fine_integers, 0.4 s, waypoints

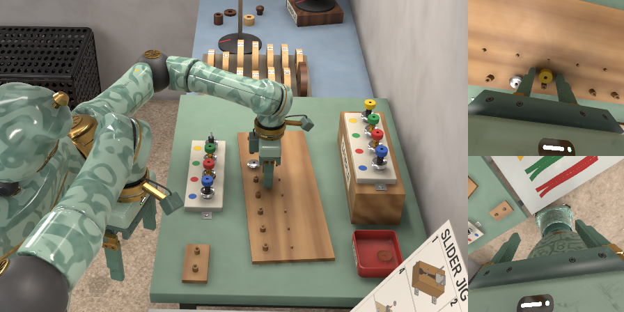R 348 32 231, 0 0 -100, 0 -100 0, 110. L 436 521 27, 0 0 -100, 32 -95 0, 42. Base. Camera 746 -656 1014, -25 75 -61, 95 32 1
34814,3189,23077,31413,-4,-7,11000,43596,52125,2684,-30973,-5086,69,4156,0,0,0

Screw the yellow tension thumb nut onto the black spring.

34804,3189,23077,31414,-9,-2,11000,43627,52140,2716,-30954,-5223,73,1033,19,-5,0
